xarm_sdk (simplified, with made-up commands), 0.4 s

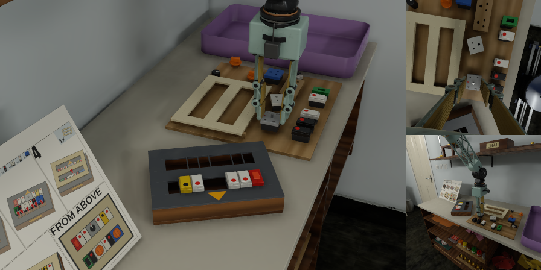R 927 -161 68, 1 0 -100, -100 -5 -1, 45. Base. Camera 614 936 758, 35 -75 -56, -91 -41 -1
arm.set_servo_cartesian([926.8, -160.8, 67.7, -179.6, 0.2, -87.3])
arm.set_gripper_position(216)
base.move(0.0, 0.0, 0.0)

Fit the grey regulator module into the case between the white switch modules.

arm.set_servo_cartesian([933.9, -92.4, 105.7, -180.3, 0.1, -61.1])
arm.set_gripper_position(173)
base.move(0.0, 0.2, 0.0)
